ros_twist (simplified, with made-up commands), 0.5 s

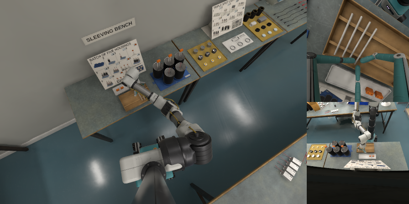R 602 -6 4, 0 0 -100, -24 97 1, 17, tips 0 -15 167, 12 7 167, -13 7 168. Base. Camera 36 -18 1158, 35 -9 -93, -24 -97 0

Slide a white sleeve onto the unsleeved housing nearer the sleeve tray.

twist: {linear: {x: 0.000, y: -0.002, z: -0.025}, angular: {x: 0.00, y: 0.00, z: 0.00}}
gripper: {position: 0.017}
thumb: {thumb_x: 0.000, thumb_y: 0.000, thumb_z: 0.000}
index: {index_x: 0.000, index_y: 0.000, index_z: 0.000}
middle: {middle_x: 0.000, middle_y: 0.000, middle_z: 0.000}
cmd_vel: {linear: {x: 0.000, y: 0.000}, angular: {z: 0.000}}
